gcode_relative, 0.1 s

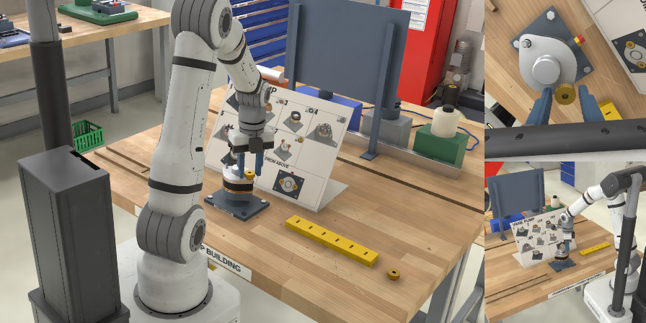R 444 164 968, 0 0 -100, 91 -42 0, 37. Base. Camera -474 -720 1675, 63 62 -47, 72 -70 3

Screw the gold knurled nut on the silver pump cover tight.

G91 G1 X0.0 Y0.0 Z0.0 A0.0 B0.0 C0.0 S41.2
